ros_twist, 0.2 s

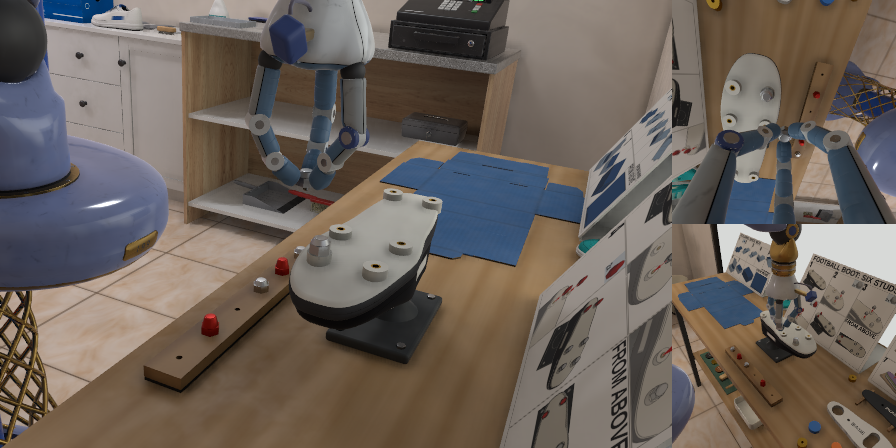R 491 -57 196, -2 0 -100, -95 32 2, 12, tips 0 -13 146, 12 7 146, -12 7 146. Base. Camera 703 -518 356, -34 86 -38, 91 40 8

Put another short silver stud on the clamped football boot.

twist: {linear: {x: 0.197, y: -0.071, z: -0.011}, angular: {x: -0.01, y: 0.00, z: 0.61}}
gripper: {position: 0.000}
thumb: {thumb_x: 0.000, thumb_y: 0.000, thumb_z: 0.000}
index: {index_x: 0.000, index_y: 0.000, index_z: 0.000}
middle: {middle_x: 0.000, middle_y: 0.000, middle_z: 0.000}
cmd_vel: {linear: {x: 0.000, y: 0.000}, angular: {z: 0.00}}
